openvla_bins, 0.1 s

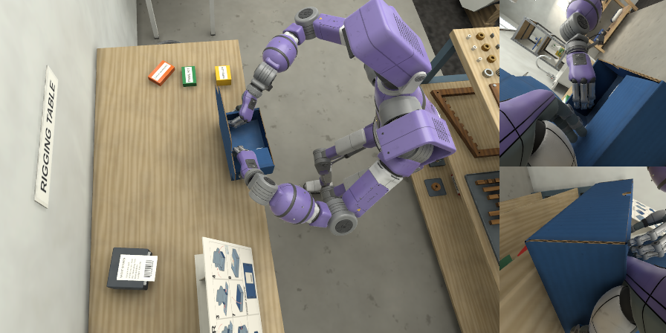R -78 -178 1400, -80 30 52, 13 93 -34, 5, tips 14 35 124, 21 55 124, 4 55 125, -13 56 121. L -32 -4 1277, -40 14 91, 7 99 -13, 56, tips 15 -11 124, 21 -82 125, 4 -83 125, -12 -83 122. Base. Camera 2108, 6 -39 -92

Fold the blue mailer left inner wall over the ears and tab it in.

128 128 128 128 128 128 0 128 128 128 128 128 128 128 128 128 128 128 128 128 128 128 128 128 128 151 128 128 128 128 128 128 128 128 128 128 128 128 128 128 128
